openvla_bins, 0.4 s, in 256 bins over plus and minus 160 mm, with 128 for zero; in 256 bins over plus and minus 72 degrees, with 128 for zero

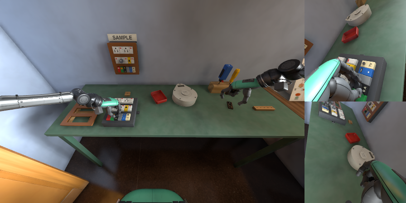R 416 -6 538, 1 74 68, -77 -42 48, 43, tips 15 7 119, 15 86 119, 6 44 74, -10 40 66, -22 39 59. L -212 76 595, 0 73 68, -68 50 -53, 10, tips 15 -32 124, 24 -57 126, 6 -58 125, -10 -43 56, -22 -42 51. Base. Head 0 38. Camera 538, 0 -72 -70

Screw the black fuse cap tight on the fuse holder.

128 128 128 128 128 128 112 128 128 128 128 128 128 128 128 128 128 128 128 128 128 128 129 128 128 129 167 165 0 128 128 128 128 128 128 128 128 128 128 128 128 128 128 128 128 128 128 128 128
